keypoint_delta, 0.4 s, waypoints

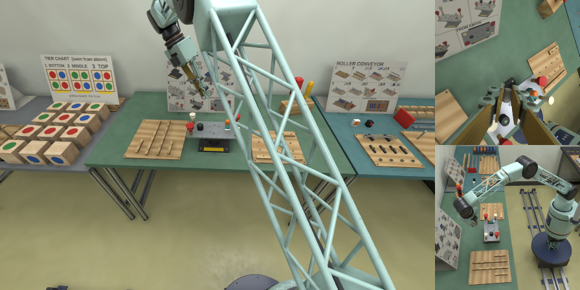R -65 460 797, 45 88 -15, 67 -45 -59, 16. Camera 673, 0 72 69, 100 0 0

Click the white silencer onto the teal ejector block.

R491536427604421536576423539
